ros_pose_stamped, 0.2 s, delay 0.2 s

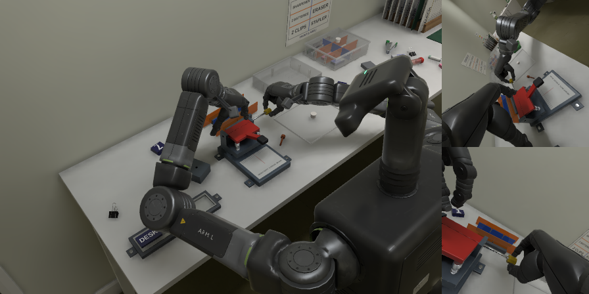R 589 -191 84, 35 11 -93, 94 -4 34, 5, tips 15 32 124, 16 59 126, 7 45 62, -10 43 56, -22 42 50. L 548 2 161, 19 2 -98, -4 100 1, 96, tips 15 13 123, 24 -104 125, 6 -106 126, -10 -40 66, -21 -39 60. Base. Camera -125 517 869, 59 -42 -69, -61 -79 -5
right_pose: {position: {x: 0.5894, y: -0.1909, z: 0.0837}, orientation: {x: 0.701, y: 0.689, z: 0.166, w: 0.081}}
right_gripper: {position: 0.0051}
right_thumb: {thumb_x: 0.0149, thumb_y: 0.0318, thumb_z: 0.1243}
right_index: {index_x: 0.0157, index_y: 0.0588, index_z: 0.1256}
right_middle: {middle_x: 0.0065, middle_y: 0.0451, middle_z: 0.0623}
right_ring: {ring_x: -0.0105, ring_y: 0.0434, ring_z: 0.0555}
right_little: {little_x: -0.0220, little_y: 0.0416, little_z: 0.0504}
left_pose: {position: {x: 0.5479, y: 0.0021, z: 0.1606}, orientation: {x: -0.020, y: 0.995, z: 0.007, w: 0.095}}
left_gripper: {position: 0.0960}
left_thumb: {thumb_x: 0.0147, thumb_y: 0.0128, thumb_z: 0.1227}
left_index: {index_x: 0.0237, index_y: -0.1036, index_z: 0.1250}
left_middle: {middle_x: 0.0058, middle_y: -0.1057, middle_z: 0.1255}
left_ring: {ring_x: -0.0100, ring_y: -0.0404, ring_z: 0.0660}
left_little: {little_x: -0.0211, little_y: -0.0389, little_z: 0.0595}
base: {forward: 0.0000, left: 0.0000, turn_left: 0.000}

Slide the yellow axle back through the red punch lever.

right_pose: {position: {x: 0.5892, y: -0.1368, z: 0.0839}, orientation: {x: 0.701, y: 0.689, z: 0.166, w: 0.082}}
right_gripper: {position: 0.0000}
right_thumb: {thumb_x: 0.0159, thumb_y: 0.0415, thumb_z: 0.1212}
right_index: {index_x: 0.0174, index_y: 0.0509, index_z: 0.1223}
right_middle: {middle_x: 0.0065, middle_y: 0.0451, middle_z: 0.0622}
right_ring: {ring_x: -0.0102, ring_y: 0.0428, ring_z: 0.0556}
right_little: {little_x: -0.0214, little_y: 0.0411, little_z: 0.0508}
left_pose: {position: {x: 0.5369, y: 0.0983, z: 0.1874}, orientation: {x: -0.102, y: 0.983, z: 0.019, w: 0.152}}
left_thumb: {thumb_x: 0.0147, thumb_y: 0.0128, thumb_z: 0.1231}
left_index: {index_x: 0.0237, index_y: -0.1050, index_z: 0.1248}
left_middle: {middle_x: 0.0058, middle_y: -0.1058, middle_z: 0.1255}
left_ring: {ring_x: -0.0101, ring_y: -0.0403, ring_z: 0.0657}
left_little: {little_x: -0.0208, little_y: -0.0390, little_z: 0.0597}
base: {forward: 0.0000, left: -0.0001, turn_left: 0.000}
